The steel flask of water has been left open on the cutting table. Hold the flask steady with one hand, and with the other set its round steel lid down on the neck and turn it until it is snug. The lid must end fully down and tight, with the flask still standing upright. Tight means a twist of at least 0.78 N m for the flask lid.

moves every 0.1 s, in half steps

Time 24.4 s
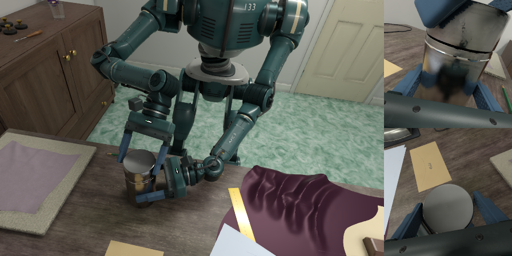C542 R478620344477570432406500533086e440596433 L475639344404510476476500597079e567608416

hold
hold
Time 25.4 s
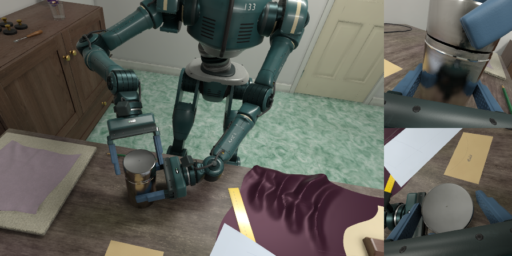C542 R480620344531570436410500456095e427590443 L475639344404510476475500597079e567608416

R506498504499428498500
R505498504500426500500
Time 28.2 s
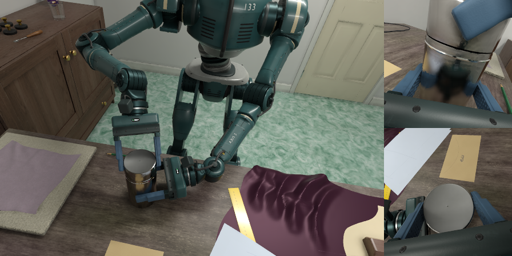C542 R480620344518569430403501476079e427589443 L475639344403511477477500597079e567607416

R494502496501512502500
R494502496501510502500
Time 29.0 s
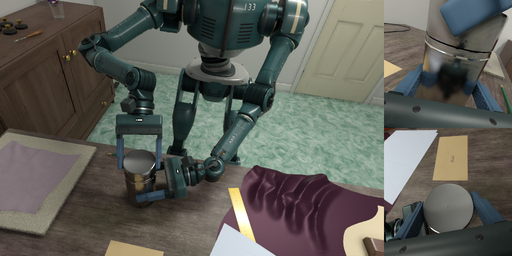C542 R479620344505570429400500493079e429590440 L475639344403510477477500597077e567608416

R495502498500522500500
R495502498500524500500
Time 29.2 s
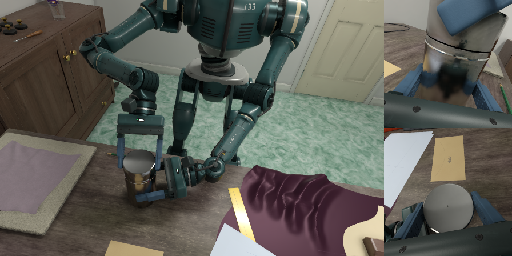C542 R479620344501570428400500499079e430591440 L475639344403511478478500598077e567607416

R496502497500522500500
R496502497500518500500
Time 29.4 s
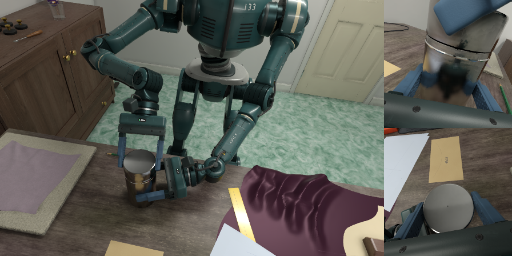C542 R479620344498570428400500504079e431592439 L476639344403511479478500598077e567607415

R500500500500498500500 L500500500500500500500
hold
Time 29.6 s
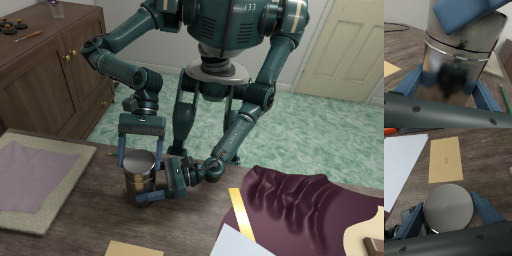C542 R479620344498569428400501503079e431592439 L475639344403511478478500598077e567607415

hold
hold
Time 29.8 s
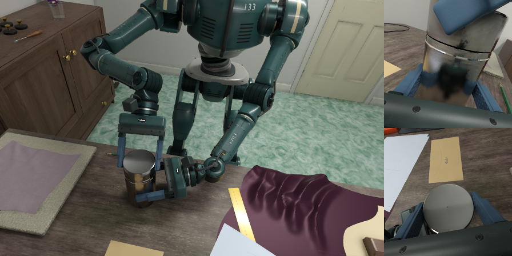C542 R479620344498569428400500503079e431592439 L475639344403510478478500598077e567607416

hold
R501500502502498499517 L500500500500500500523
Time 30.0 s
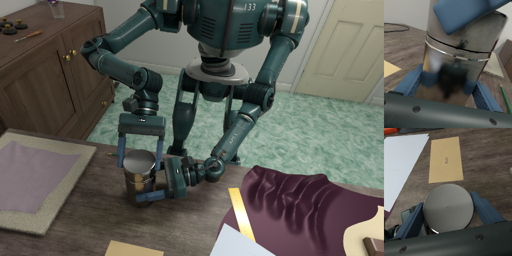C542 R479620344498569428400500503079e431592439 L475639344403510478478500598078e567607416

hold
R500500500500498500500
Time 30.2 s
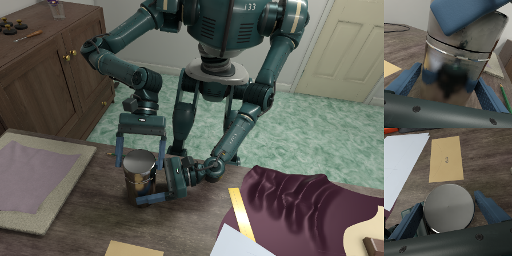C542 R479620344499570428400500502091e431592439 L475639344403510478478500597091e567607416

R500500500
hold
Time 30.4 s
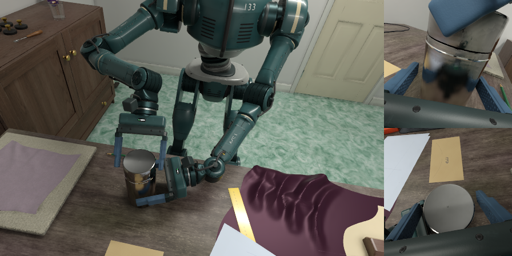C542 R479620344499569428400500502096e431592439 L475639344403510478478500598100e567607416

hold
R499496503 L506500499501500497510
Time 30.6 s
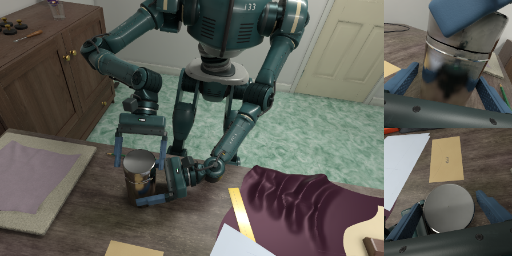C542 R479620344499570428400500502096e431592439 L475639344403510478478500598100e567607415

R499486512 L522500500503496492500
R501476520 L538498505504492487500
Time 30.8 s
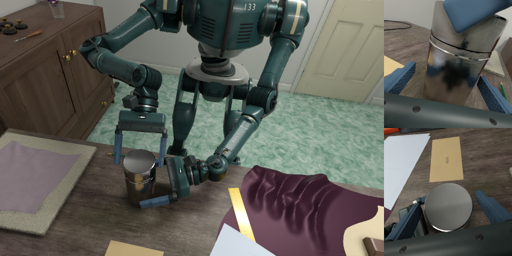C542 R479618346499570428400500502096e430591439 L479639344404515476476500597110e571611417

R498466530 L556492514505492484500
R493458539 L570486518506492481500
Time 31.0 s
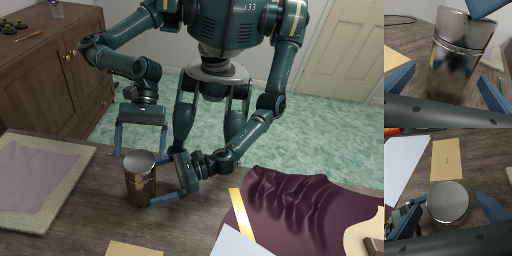C542 R479615348499570428400500502096e428590441 L484638345406520474473500596110e582617418

R492452547500500500514 L577478524507490478500
R489448553 L581466526509488478500e617492488
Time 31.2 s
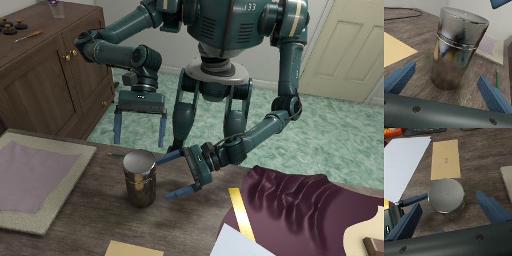C542 R478609353499569428400500502097e426588443 L492636348409529471469500595110e596618417

R482448556 L580456529510488479500
R477452557 L575450529509488478500
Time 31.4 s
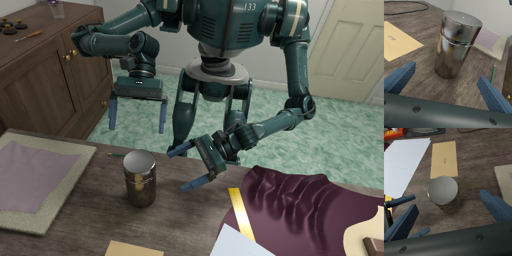C542 R475602361499569428400500502110e422585447 L503630352414539467464499593110e607616416

R480462548 L561454523507490478500
R482472536 L543462514507492483500
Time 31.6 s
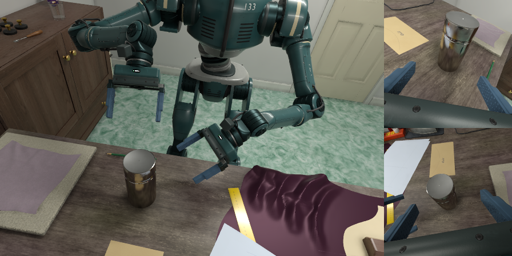C542 R474599365499569428400500502110e419583451 L508626354418545465461500592110e614614416

R489484522 L524476508505494488500
L510488502504496494500
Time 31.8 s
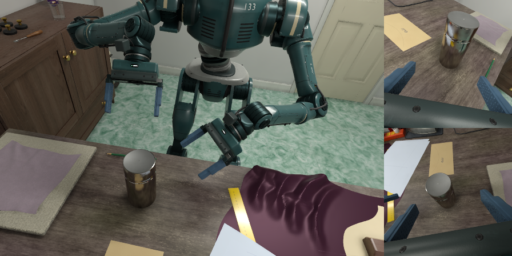C542 R472597368499569428400500502110e417581453 L511623356421549464459500591110e616613415

hold
hold
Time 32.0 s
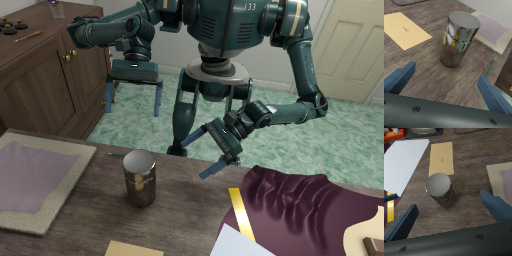C542 R472597368499570428400500502110e417581453 L512623355422550464458500591110e616613415

hold
hold
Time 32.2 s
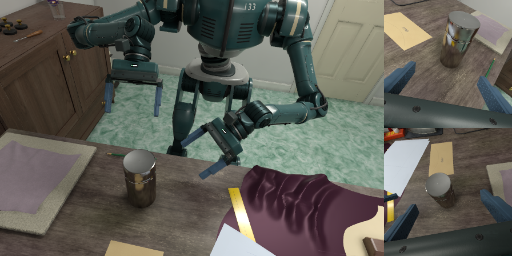C542 R472597368499570428400500502110e417581453 L512623355422550464458500591110e616613415

hold
hold
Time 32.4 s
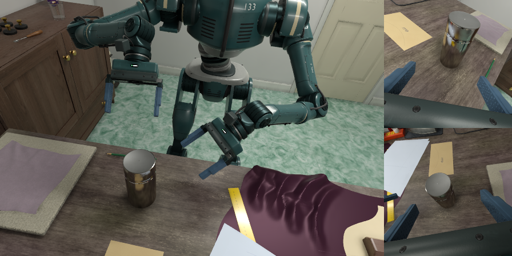C542 R472597368499570428400500502110e417581453 L512623355422550464458500591110e616613415

hold
hold
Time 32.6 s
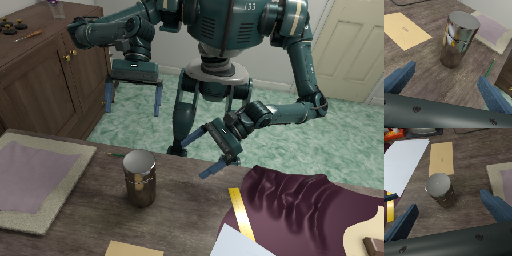C542 R472597368499570428400500502110e417581453 L512623355422550464458500591110e616613415

done
